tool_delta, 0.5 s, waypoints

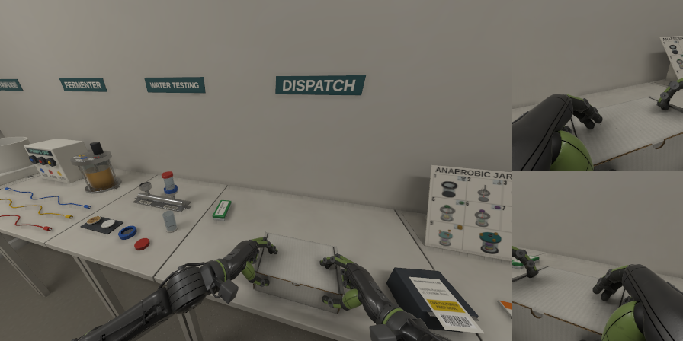R 183 457 286, -52 70 48, 20 -45 87, 63, tips 15 7 124, 23 86 125, 5 84 125, -10 41 66, -21 40 59. L 35 454 327, 69 71 15, -27 45 -85, 64, tips 16 -7 124, 23 -86 125, 6 -86 125, -10 -40 66, -21 -39 59. Base. Camera 1342, 0 44 90, 100 0 0

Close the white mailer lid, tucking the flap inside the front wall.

R494533505500500500499t500501500i500500500m501502500r500500499l500499501 L495467505500500500499t500499500i500500500m500500500r500500500l499500500 B500500500
